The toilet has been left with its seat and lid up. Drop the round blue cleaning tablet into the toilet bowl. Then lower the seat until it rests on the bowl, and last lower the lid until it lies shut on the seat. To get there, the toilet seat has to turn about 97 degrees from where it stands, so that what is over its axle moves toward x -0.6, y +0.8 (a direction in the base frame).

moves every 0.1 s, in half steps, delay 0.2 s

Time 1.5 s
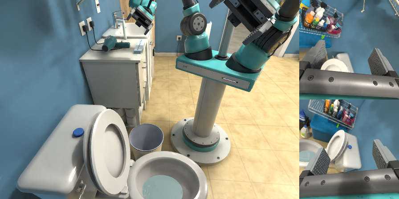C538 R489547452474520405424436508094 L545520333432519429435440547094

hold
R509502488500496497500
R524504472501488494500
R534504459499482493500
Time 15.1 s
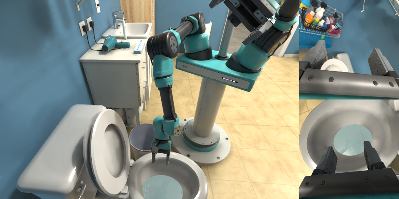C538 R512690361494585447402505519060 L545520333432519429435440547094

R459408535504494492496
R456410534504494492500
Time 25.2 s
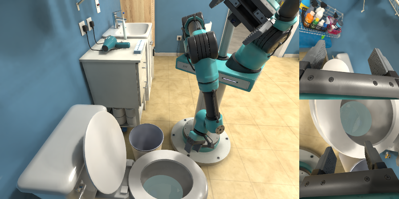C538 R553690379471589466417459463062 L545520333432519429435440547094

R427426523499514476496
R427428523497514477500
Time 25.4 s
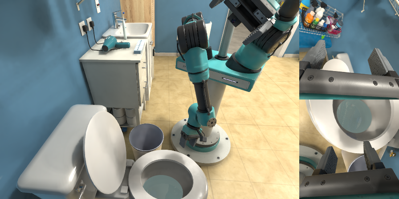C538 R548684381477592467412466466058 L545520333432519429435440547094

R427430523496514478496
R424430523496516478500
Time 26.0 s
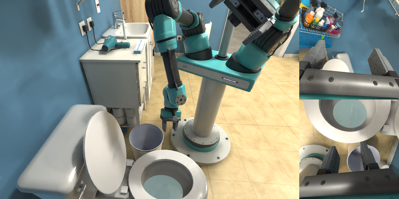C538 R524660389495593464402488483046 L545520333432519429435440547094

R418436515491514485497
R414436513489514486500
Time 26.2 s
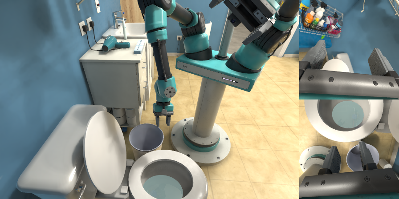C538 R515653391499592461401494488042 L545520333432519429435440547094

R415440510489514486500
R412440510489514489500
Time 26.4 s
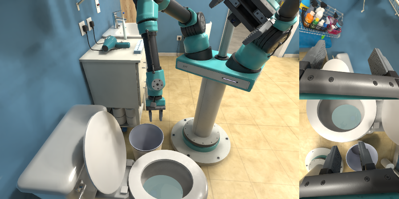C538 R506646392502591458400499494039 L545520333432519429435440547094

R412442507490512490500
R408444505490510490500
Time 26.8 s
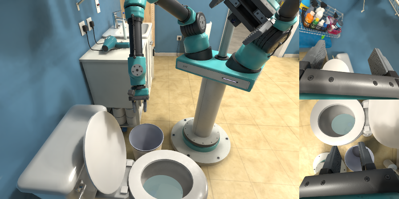C538 R487633394506587450400508503039 L545520333432519429435440547094

R406452499491508495500
R402454497491508495500
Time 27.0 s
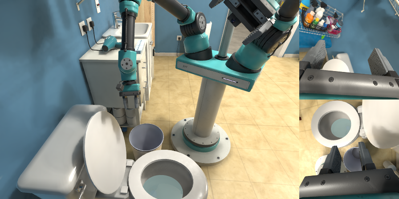C538 R474626395506584446401511508039 L545520333432519429435440547094

R404460493491506495500
R405466488491504495500
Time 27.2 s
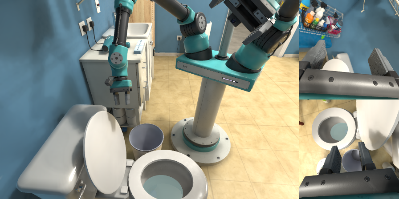C538 R463621395506582443402514510039 L545520333432519429435440547094

R413486476494500492500
R433510466498496491500
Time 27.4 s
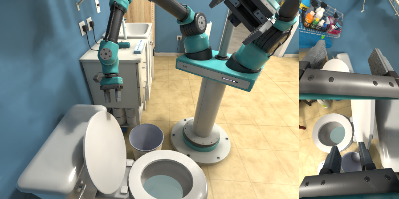C538 R455617394507580440402516511039 L545520333432519429435440547094

R463528463501496492500
R491536466
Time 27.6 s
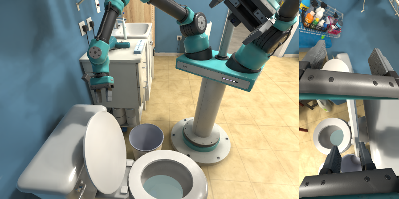C538 R445617390511579439403520509039 L545520333432519429435440547094

R504538469
R506536472500500500500
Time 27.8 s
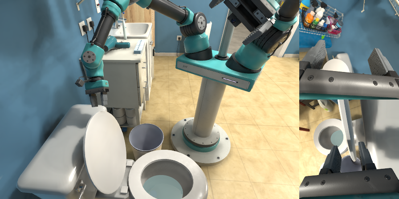C538 R443620387513579440403522509039 L545520333432519429435440547094

R506530478
R507526482
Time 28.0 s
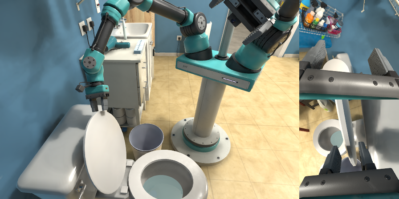C538 R444625383513579440403522509039 L545520333432519429435440547094

R503514490
hold
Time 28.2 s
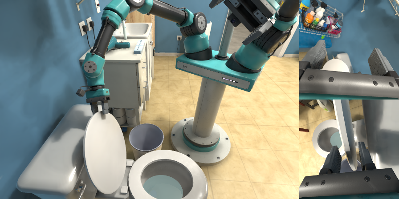C538 R445627381513579440403523509039 L545520333432519429435440547094

hold
R500500500500500500496
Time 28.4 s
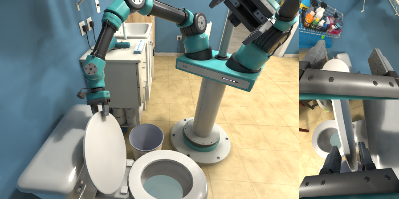C538 R445629380513579440403523509039 L545520333432519429435440547094

hold
R500500500500500500496
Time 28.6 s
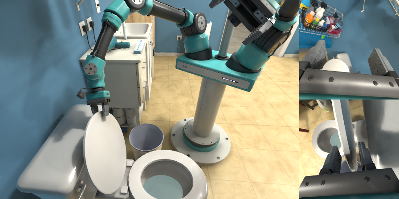C538 R445629380513579440403522509035 L545520333432519429435440547094

hold
R500500500500500500496
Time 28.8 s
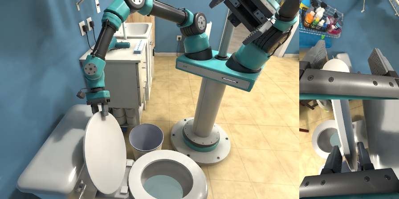C538 R445629380513579440403522509032 L545520333432519429435440547094

hold
R500500500500500500496
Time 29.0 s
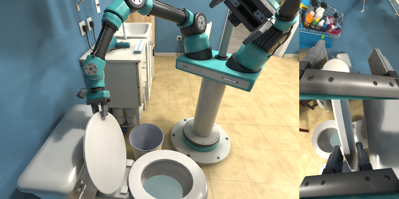C538 R445629380513579440403522509028 L545520333432519429435440547094

hold
R500500500500500500496
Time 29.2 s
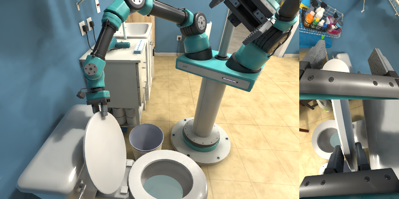C538 R445629380513579440403522509023 L545520333432519429435440547094

hold
R502500499500500500496
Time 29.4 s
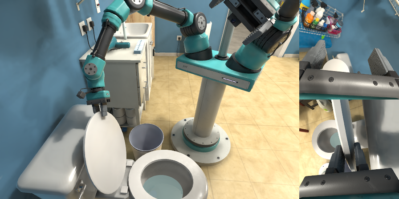C538 R445629380513579440403522509020 L545520333432519429435440547094

hold
R502500499500500500496
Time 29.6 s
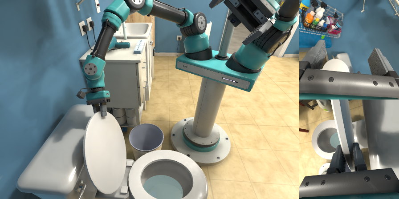C538 R445629380513579440403522509018 L545520333432519429435440547094

hold
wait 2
R514496499500500503500
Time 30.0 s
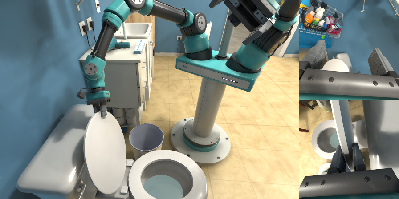C538 R445629380513579440403522509018 L545520333432519429435440547094

R532492496499500508500
R554488494499500516500
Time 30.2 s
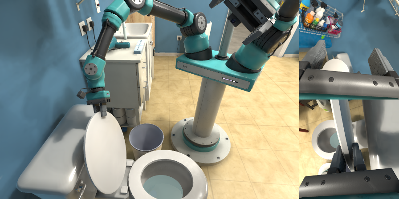C538 R445629380512579440403522509018 L545520333432519429435440547094

R569488492500500520500
R587488491501500524500
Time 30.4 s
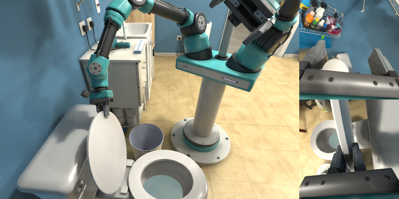C538 R449628380509579440402517509018 L545520333432519429435440547094

R598492490502500529500
R604498488502498529500
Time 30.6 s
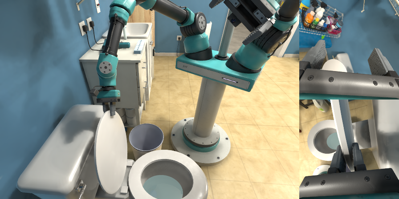C538 R457626379501580440401508509018 L545520333432519429435440547094

R603504489502498526510
R603510489506496524507
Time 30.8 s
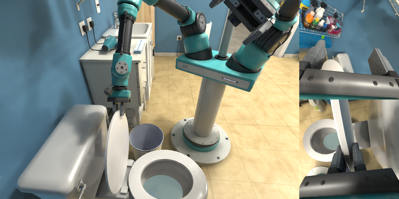C538 R471626378490580441401494509018 L545520333432519429435440547094

R605518489507494522506
R601526490509492521500
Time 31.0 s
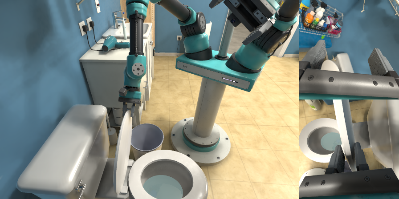C538 R479626377484580442401487508026 L545520333432519429435440547094

R602532492509490518511
R597536491509490515500
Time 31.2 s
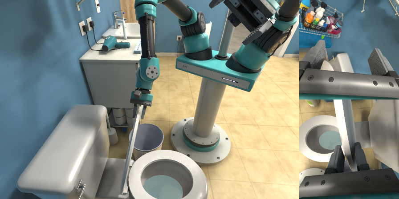C538 R491628376479580444403478505029 L545520333432519429435440547094

R597544491511490514505
R593552489513488513500
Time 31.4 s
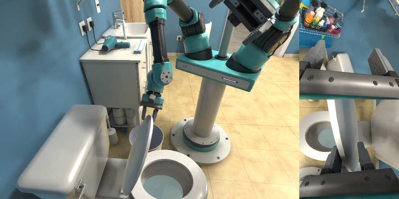C538 R504633375475581446405470499036 L545520333432519429435440547094

R588556490513488510507
R585562490512488509500
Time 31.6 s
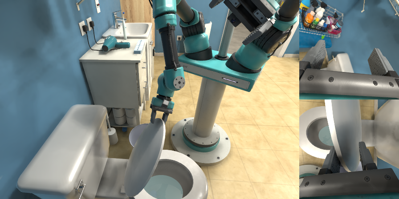C538 R512637374473581448406466496041 L545520333432519429435440547094

R583568489512488509505
R575572490510488510500
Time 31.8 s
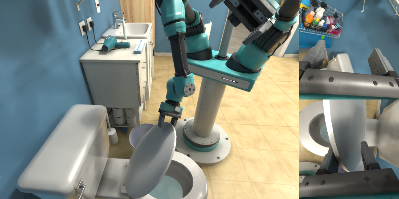C538 R524645373472583452408462488049 L545520333432519429435440547094

R571574491510488510507
R567580491510490510500
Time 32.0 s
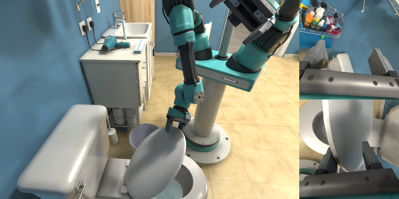C538 R532653372471584454410459482054 L545520333432519429435440547094

R561584491510490510505
R554586491509492511500
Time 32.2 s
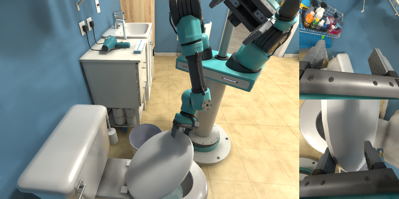C538 R538660371470584456412457478061 L545520333432519429435440547094

R549590492507492512500
R545592493507492515500
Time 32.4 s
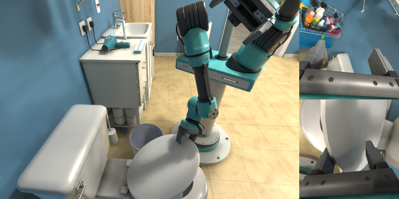C538 R544669370468585458415455473067 L545520333432519429435440547094

R541594494505494516500
R534596494505494519500
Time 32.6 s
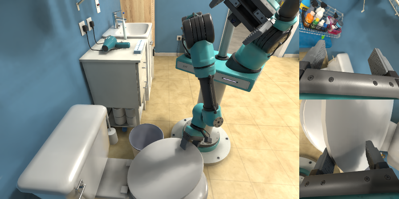C538 R550679369465584459418451469067 L545520333432519429435440547094

R526592495505494519500
R520582497503496520500
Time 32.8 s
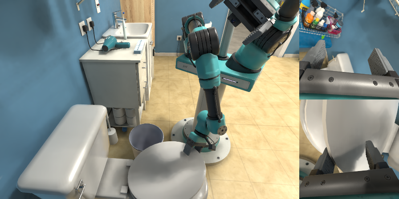C538 R554690369460582460423446467067 L545520333432519429435440547094

R514566499500498520500
R509550498498498514500
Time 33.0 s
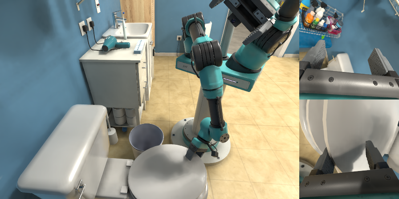C538 R557700368454580461428441464067 L545520333432519429435440547094

R507536499501498507500
R508526501500500503500
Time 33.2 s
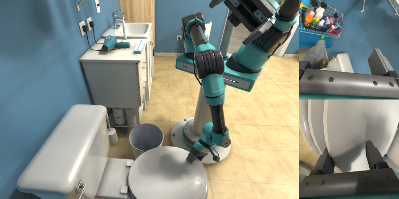C538 R558707368449576461433436463066 L545520333432519429435440547094

R511520504
R513510507
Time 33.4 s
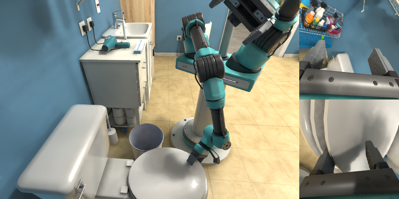C538 R559711368447575461434435463066 L545520333432519429435440547094

R515502509
R517500509
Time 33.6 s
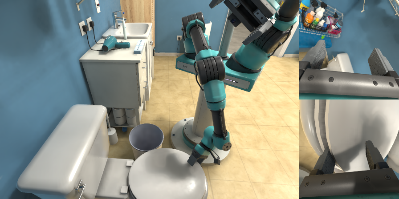C538 R561713369447575460434434463066 L545520333432519429435440547094

R519500511
R521500514
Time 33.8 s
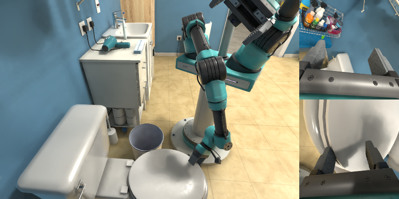C538 R562713369447575460434434463066 L545520333432519429435440547094

R521500514
hold
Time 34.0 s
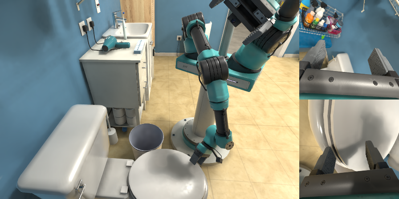C538 R564713371447575460434434463066 L545520333432519429435440547094

R504500502
hold
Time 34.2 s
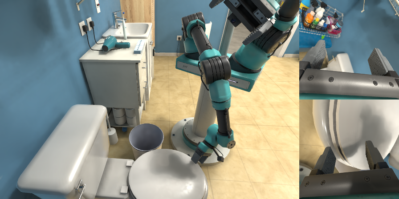C538 R566713372447575460434434463066 L545520333432519429435440547094

hold
R505490504503496500528
R513478507503494500500
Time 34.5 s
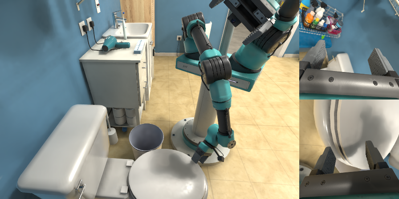C538 R566713372447575460434434463066 L545520333432519429435440547094

R521462511504492502500
R523448513505490504500
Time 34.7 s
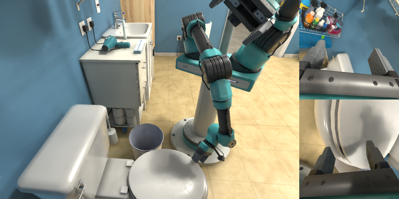C538 R567711373448576460435435462073 L545520333432519429435440547094

R524430512505488504500
R525418513504488502500
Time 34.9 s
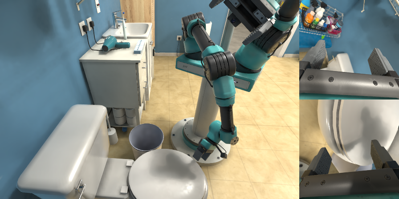C538 R570705375449576459437435457094 L545520333432519429435440547094

R523414513504488502500
R519414511502488503500
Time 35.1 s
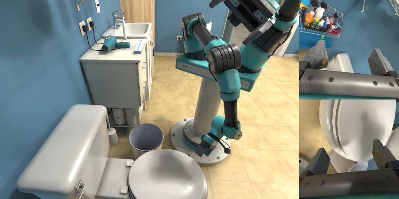C538 R572698376450576458439435454094 L545520333432519429435440547094

R515426506502490503500
R512442506501494502500
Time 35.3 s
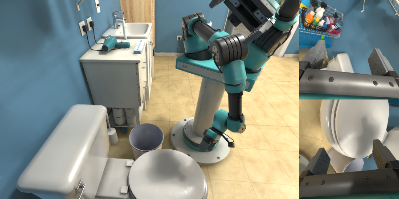C538 R575689377451576457442435451094 L545520333432519429435440547094

R508456504498496501500
R505466504
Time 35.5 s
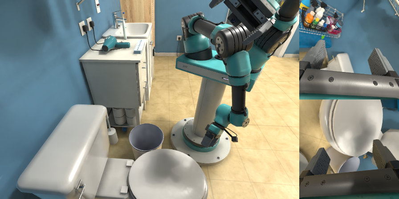C538 R576681378452576456444435448094 L545520333432519429435440547094

R503482500501498502500
hold
